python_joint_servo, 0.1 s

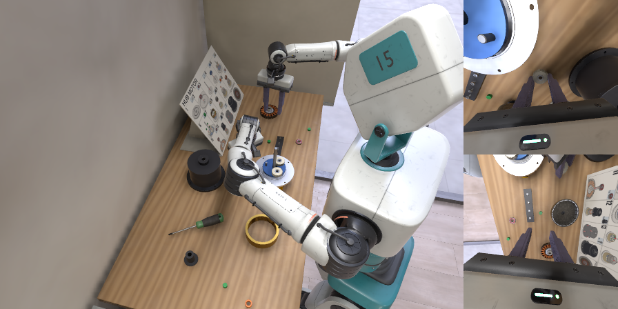R joints 107 46 -103 83 -79 90 -63, 525 -290 162, 0 0 -100, 99 15 0, 48. L joints 92 -6 -110 61 93 -64 44, 545 -85 19, 19 -9 -98, 42 91 0, 36. Torso joints 379. Base. Camera 54 625 1052, 40 -52 -75, -82 -57 -4
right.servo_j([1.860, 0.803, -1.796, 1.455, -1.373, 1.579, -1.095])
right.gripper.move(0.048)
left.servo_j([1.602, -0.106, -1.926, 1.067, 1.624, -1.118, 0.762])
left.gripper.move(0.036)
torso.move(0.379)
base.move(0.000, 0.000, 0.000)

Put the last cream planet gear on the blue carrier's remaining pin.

left.servo_j([1.640, -0.092, -1.903, 1.103, 1.632, -1.152, 0.799])
left.gripper.move(0.001)
